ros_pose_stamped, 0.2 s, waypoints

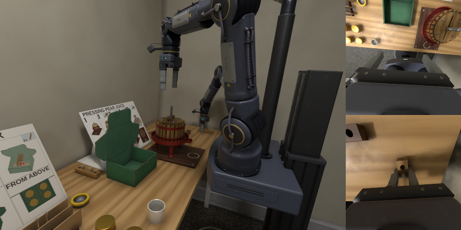R 347 -614 18, -1 0 -100, 4 -100 0, 25. L 365 93 417, 0 0 -100, 0 -100 0, 110. Base. Camera 70 792 482, 35 -90 -24, -93 -38 6
right_pose: {position: {x: 0.3473, y: -0.6144, z: 0.0176}, orientation: {x: 1.000, y: 0.021, z: -0.003, w: 0.002}}
right_gripper: {position: 0.0249}
left_pose: {position: {x: 0.3654, y: 0.0933, z: 0.4170}, orientation: {x: -1.000, y: 0.000, z: 0.001, w: 0.001}}
left_gripper: {position: 0.1100}
base: {forward: 0.0000, left: 0.0000, turn_left: 0.000}

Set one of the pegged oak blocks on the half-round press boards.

right_pose: {position: {x: 0.3477, y: -0.6103, z: 0.0215}, orientation: {x: 1.000, y: 0.016, z: -0.003, w: 0.002}}
right_gripper: {position: 0.0002}
left_pose: {position: {x: 0.3654, y: 0.0933, z: 0.4170}, orientation: {x: -1.000, y: 0.000, z: 0.001, w: 0.000}}
